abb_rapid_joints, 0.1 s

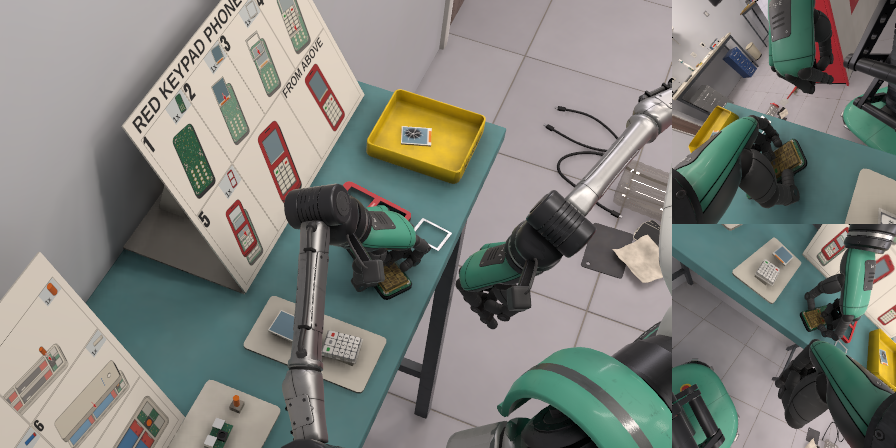R joints 96 24 -92 127 -114 84 -102, 314 49 11, -25 -13 -96, 86 44 -28, 0, tips 21 44 80, 17 48 125, 6 44 74, -10 40 66, -22 38 60. L joints 53 41 -40 102 90 -89 -51, 455 115 4, -1 1 -100, 12 99 1, 21, tips 17 -22 106, 17 -72 107, 6 -43 74, -10 -40 66, -21 -39 60. Torso joints 230. Base. Camera -148 690 1164, 49 -39 -78, -60 -80 2
T_ROB_R: MoveAbsJ [96.4,23.6,-92.4,127.5,-113.5,84.0,-101.7], vmax, fine, tool0;
T_ROB_R: g_MoveTo 0.0;
T_ROB_R: Set_thumb [21.2,44.3,80.3];
T_ROB_R: Set_index [17.5,48.1,124.7];
T_ROB_R: Set_middle [6.3,43.8,74.1];
T_ROB_R: Set_ring [-10.2,39.7,66.0];
T_ROB_R: Set_little [-22.1,38.5,59.9];
T_ROB_L: MoveAbsJ [53.2,41.1,-40.0,102.0,90.0,-89.0,-50.7], vmax, fine, tool0;
T_ROB_L: g_MoveTo 21.0;
T_ROB_L: Set_thumb [16.6,-21.7,106.5];
T_ROB_L: Set_index [17.0,-72.0,107.3];
T_ROB_L: Set_middle [6.2,-43.4,74.3];
T_ROB_L: Set_ring [-10.0,-39.9,66.0];
T_ROB_L: Set_little [-20.9,-38.9,59.8];
Set_torso [230.3];
Set_base [0.0,0.0,0.0];

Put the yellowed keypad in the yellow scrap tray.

T_ROB_R: Set_thumb [21.2,44.4,80.3];
T_ROB_R: Set_index [17.0,48.1,124.8];
T_ROB_R: Set_middle [6.0,43.6,73.8];
T_ROB_R: Set_ring [-10.2,39.8,66.4];
T_ROB_R: Set_little [-22.1,38.4,60.2];
T_ROB_L: MoveAbsJ [53.2,41.1,-40.0,102.0,90.0,-89.0,-50.6], vmax, fine, tool0;
T_ROB_L: g_MoveTo 13.9;
T_ROB_L: Set_thumb [16.6,-26.7,106.5];
T_ROB_L: Set_index [17.0,-67.0,107.3];
T_ROB_L: Set_middle [6.2,-43.4,74.4];
T_ROB_L: Set_ring [-10.1,-40.4,65.1];
T_ROB_L: Set_little [-20.6,-38.9,59.9];
Set_base [0.0,0.1,0.0];
